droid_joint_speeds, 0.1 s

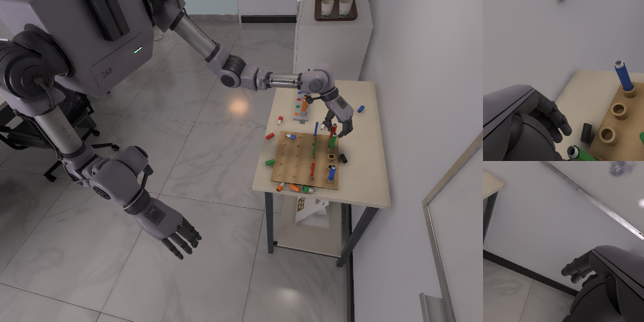R joints -11 4 136 2 -88 3, 380 -280 208, 0 0 -100, 100 0 0, 96, tips 15 -12 123, 26 105 124, 5 106 125, -16 106 122, -40 102 103. L joints 32 12 63 24 -62 -23, 648 343 117, 0 0 -100, -96 26 0, 29, tips 15 -25 125, 22 -69 125, 5 -69 125, -11 -40 66, -27 -38 60. Torso joints 519. Base. Camera 726 -431 849, -36 52 -77, 88 46 -10

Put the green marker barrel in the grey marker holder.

[0.00, 0.00, 0.00, 0.00, 0.00, 0.00, 0.00, 0.000, 0.000, 0.000, 0.000, 0.000, 0.000, 0.000, 0.000, 0.000, 0.000, 0.000, 0.000, 0.000, 0.000, 0.000, 0.02, -0.03, -0.24, 0.03, 0.21, -0.10, 0.70, 0.000, 0.000, 0.000, 0.000, 0.000, 0.000, 0.000, 0.000, 0.000, 0.000, 0.000, 0.000, 0.000, 0.000, 0.000, 0.000, 0.000, 0.000, 0.00]
